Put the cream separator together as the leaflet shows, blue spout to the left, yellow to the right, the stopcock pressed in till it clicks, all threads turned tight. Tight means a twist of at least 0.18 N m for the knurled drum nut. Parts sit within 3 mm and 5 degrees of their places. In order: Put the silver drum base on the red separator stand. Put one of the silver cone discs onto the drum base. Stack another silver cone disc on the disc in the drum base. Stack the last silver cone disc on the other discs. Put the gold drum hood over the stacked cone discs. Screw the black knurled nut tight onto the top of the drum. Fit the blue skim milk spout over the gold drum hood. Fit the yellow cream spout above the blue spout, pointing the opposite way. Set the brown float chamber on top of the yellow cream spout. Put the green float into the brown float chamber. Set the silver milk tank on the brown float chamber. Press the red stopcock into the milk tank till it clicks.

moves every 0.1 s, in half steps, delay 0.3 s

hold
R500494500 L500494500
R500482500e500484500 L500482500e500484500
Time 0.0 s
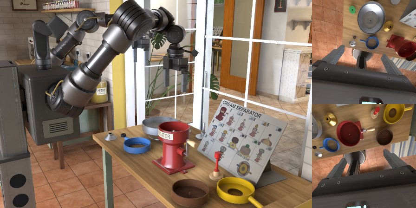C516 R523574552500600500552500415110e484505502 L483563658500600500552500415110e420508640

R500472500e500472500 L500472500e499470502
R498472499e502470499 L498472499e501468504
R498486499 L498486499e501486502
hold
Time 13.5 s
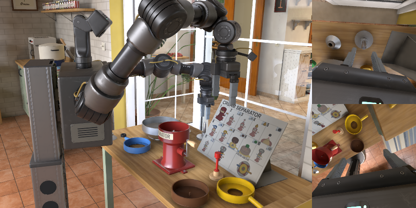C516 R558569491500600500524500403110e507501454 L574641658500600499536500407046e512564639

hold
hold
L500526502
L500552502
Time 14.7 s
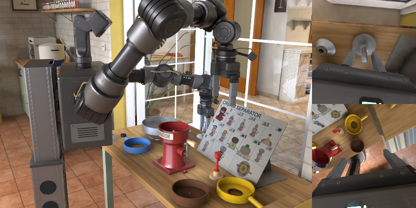C516 R558569490500600500524500403110e507501454 L574657658500600500537500407046e513576637

L500498498498498500460
L500498498498498500460
L500500500500500500460
L498500500502502500464
L498500500
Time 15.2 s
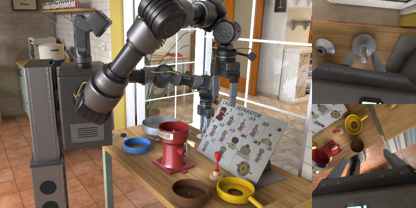C516 R558569490500600500524500403110e507501454 L574657658500600500538500408043e513576637

L500500500500500500500
L500484502
L500458500500502500500
L492426494500510498500e489424534
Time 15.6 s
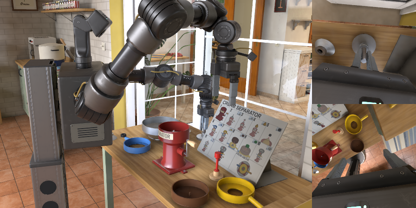C516 R558569490500600500524500403110e507501454 L574657658500600500537500407015e513576637

L475402483500522500500e478394557
L461392471500530500500e462380569
L450398456500532500500
L444410442498532500500
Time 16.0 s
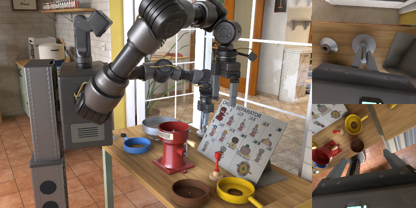C516 R559569491500600500524500403110e507501454 L573648657500600500533500406015e512570639

L444418430498534500500
L443424424498534502500
L445430418500532502500e468424501
L447434412500532502500e474426487
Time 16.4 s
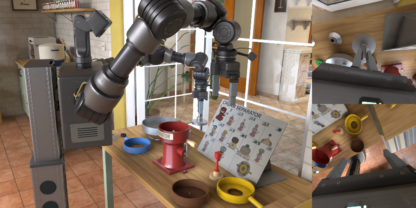C516 R558569491500600500524500403110e507501454 L564629648501600500512500401015e504548652

L447440406500532502500e477436481
L451444404500534500500e483446477
L453450404500534500500e483442465
L452454400498534502500e486444456
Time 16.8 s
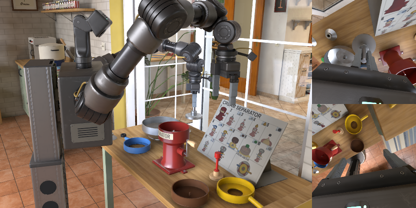C516 R558569491500600500524500403110e507501454 L553615632501600500489500401015e497533654

L450460398498532502500e490454454
L450464394498532502500
L450470394500532500500
L450482396500532500500
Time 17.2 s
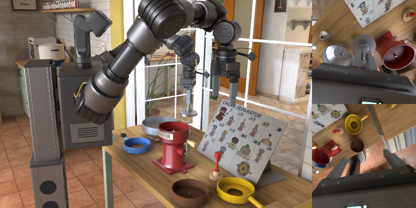C516 R558569491500600500524500403110e507501454 L543604610500600500464500407015e493520646

L446490396500534500500
L445508404500532502500
L445528416500532502500e516502455
L458542441498524502500e519512467
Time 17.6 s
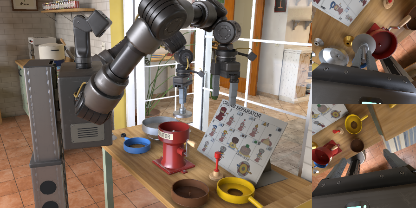C516 R558569491500600500524500403110e506501454 L534600592501600500446501416015e493516639

L479542473498514500500
L494532494
L500520500
L500508500
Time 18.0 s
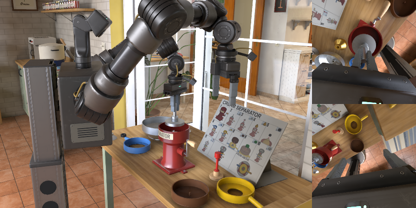C516 R558569490500600500524500403110e507501454 L524607576500600500431500428015e497517630

L500502500
hold
hold
hold
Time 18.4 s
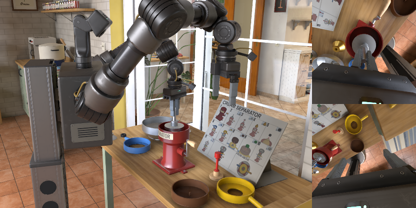C516 R558569491500600500524500403110e507501454 L524610576500600500430500428015e498519630

L498506500
L498512498
L498516498
L498518498
L498524500
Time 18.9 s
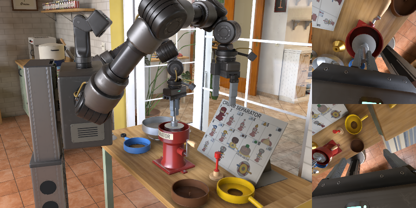C516 R558569491500600500524500403110e507501454 L524611576500600500430500428015e498520630

L500528500
L500526500
L500518500
L500508500
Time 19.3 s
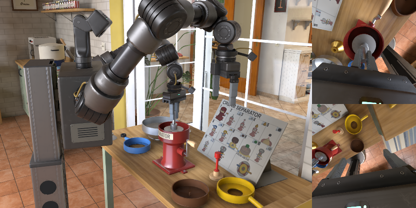C516 R558569491500600500524500403110e507501454 L524616576501600500430500428015e501523629

hold
hold
hold
L498504500500500502525
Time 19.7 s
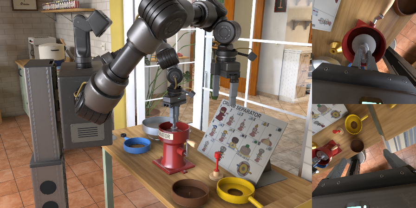C516 R558569490500600500524500403110e507501454 L524618576500600500430500428015e502525629

hold
hold
hold
hold
hold
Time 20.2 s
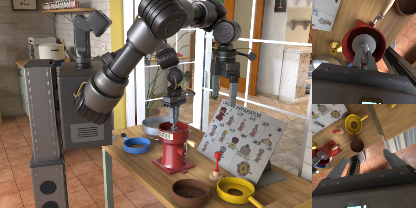C516 R558569490500600500524500403110e507501454 L524619576500600500430500428021e502525629

L500496500
L500472500
L500446502
L500426510500496498500e466450507
L501424524500492500500e461450517
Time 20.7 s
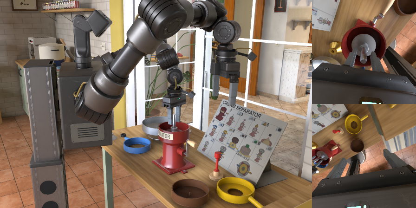C516 R558569490500600500524500403110e507501454 L524619576500600500430500428040e502525629

L502442556500486500500
L505468590500480500522
L506494612500478500500
L508510618500478500500
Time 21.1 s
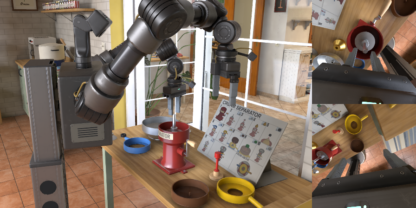C516 R558569490500600500524500403110e507501454 L524605579500600500433500426040e494516634

L506520616500478502500e471516579
L506524612502478500500e469518575
L506528610502476500500e470522573
L506532612502478500500e470528571
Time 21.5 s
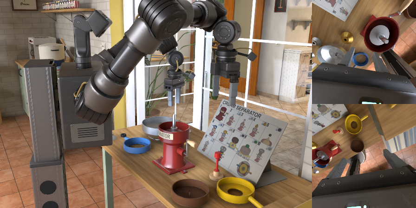C516 R558569491500600500524500403110e507501454 L525603598500600499443500418061e490517647

L506534612500478500500e470530567
L506536614500478500500e468532563
L506536610500476500500e470532557
L506538608502478500500e474534551
